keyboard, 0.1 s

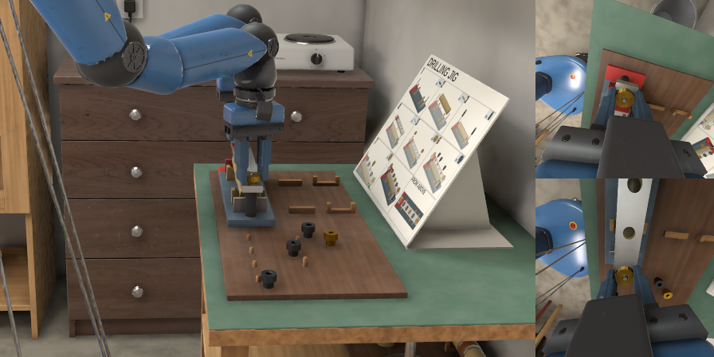R -10 450 1414, 1 100 -1, 93 0 38, 28. L -40 452 1682, 0 100 0, 98 0 20, 29. Base. Camera 1295, 1 31 95, 100 -4 0

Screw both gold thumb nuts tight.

R> s1 e12 x9 L> e12 x9
